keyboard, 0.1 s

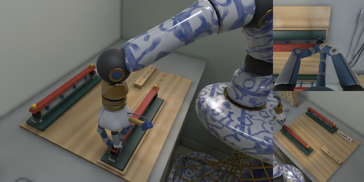R -33 463 360, 0 100 0, -83 1 -56, 7, tips 0 -8 143, 7 -10 141, 4 14 141. Base. Camera 564, 4 61 79, 100 -6 0

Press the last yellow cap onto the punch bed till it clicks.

> z24
